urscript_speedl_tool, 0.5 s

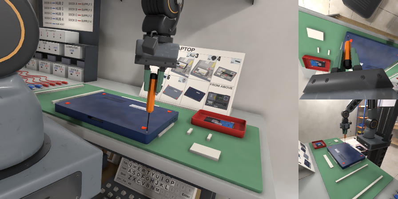R 19 97 480, 0 100 0, -100 0 -1, 18. Base. Camera 257, 3 27 96, 99 -12 0

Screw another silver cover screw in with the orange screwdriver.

speedl(in_tool([0.006, -0.009, 0.000, 0.00, 0.00, 2.23]), a=5)
rq_move(232)
set_base([0.000, 0.000, 0.000])
